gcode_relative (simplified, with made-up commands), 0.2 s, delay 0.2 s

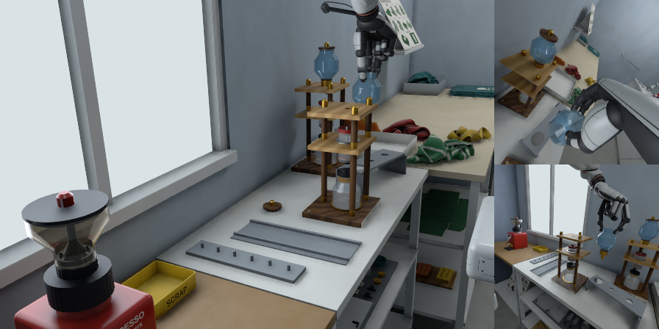R 563 -362 390, 0 -1 -100, -4 -100 1, 47, tips 21 31 176, 34 99 178, 8 100 178, -14 61 79, -31 59 72. Base. Camera 121 1099 593, 50 -81 -31, -86 -51 -5

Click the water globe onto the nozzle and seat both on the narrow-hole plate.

G91 G1 X-0.3 Y27.9 Z36.7 A0.0 B0.0 C0.0 S32.3
